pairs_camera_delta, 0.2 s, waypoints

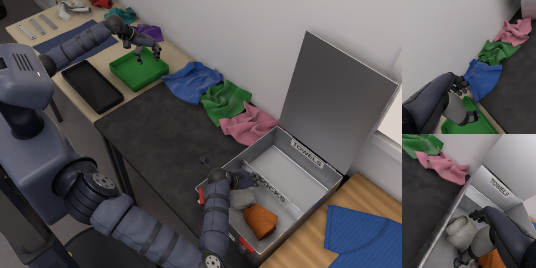R 132 197 1371, 2 61 79, 78 -50 37, 96, tips 15 -11 123, 21 103 125, 4 104 126, -13 105 122, -28 103 103. L -220 -313 1589, 2 61 79, -93 30 -21, 50, tips 15 -14 124, 21 -79 125, 4 -80 125, -12 -80 122, -28 -81 110. Base. Camera 2062, -1 -61 -79

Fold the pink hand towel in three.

R: position x=-1 y=-12 z=-17 thumb thumb_x=+0 thumb_y=+0 thumb_z=+1 index index_x=+0 index_y=+1 index_z=+0 middle middle_x=+0 middle_y=-1 middle_z=+0 ring ring_x=+0 ring_y=-1 ring_z=+0 little little_x=+0 little_y=+0 little_z=+0 | L: position x=-1 y=+0 z=+0 grip=+1 thumb thumb_x=+0 thumb_y=+0 thumb_z=+0 index index_x=+0 index_y=+0 index_z=+0 middle middle_x=+0 middle_y=+0 middle_z=+0 ring ring_x=+0 ring_y=+0 ring_z=+0 little little_x=+0 little_y=+0 little_z=+0 | base forward=+0 left=+0 turn_left=+0.0
